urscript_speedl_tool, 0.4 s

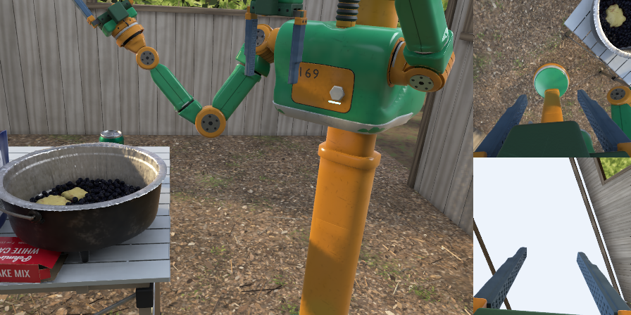R -339 -14 1009, -63 -77 10, -68 49 -54, 80. L 68 136 757, 0 100 0, -80 0 60, 80. Camera 508, 2 37 93, 100 -5 0

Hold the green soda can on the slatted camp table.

speedl(in_tool([0.053, 0.328, -0.244, -1.47, -0.41, -1.73]), a=5) # right
rq_move(0) # right
speedl(in_tool([0.000, 0.000, 0.000, 0.00, 0.00, 0.00]), a=5) # left
rq_move(0) # left
